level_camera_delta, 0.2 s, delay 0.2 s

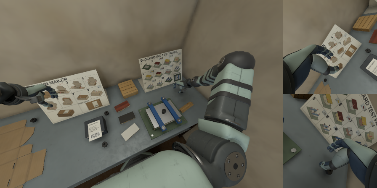R 301 613 514, -1 100 -1, -42 0 91, 46, tips 13 9 104, 20 67 105, 5 68 105, -8 34 56. L -391 346 227, 0 100 1, 23 1 -97, 36, tips 12 -15 104, 20 -63 105, 6 -63 105, -8 -34 55. Base. Head -23 53. Camera 695, 0 80 60, 100 0 0

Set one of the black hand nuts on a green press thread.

R561522535499530499499t500501500i500500500r500500500 L500500500500500500499t500500500m500500500r500500500 B500500500
